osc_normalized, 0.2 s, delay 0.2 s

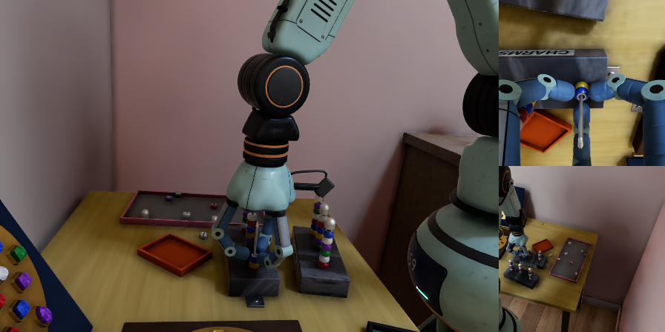R 353 127 867, 0 0 -100, 32 95 -1, 17, tips 0 -17 132, 14 8 132, -14 8 132. Base. Camera 344 601 1150, 6 -95 -29, -99 -9 9

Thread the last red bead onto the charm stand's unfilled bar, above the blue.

[0.000, 0.000, 0.106, 0.000, 0.000, 0.000, 0.74, 0.000, 0.000, 0.000, 0.000, 0.000, 0.000, 0.000, 0.000, 0.000, 0.000, 0.000, 0.000]
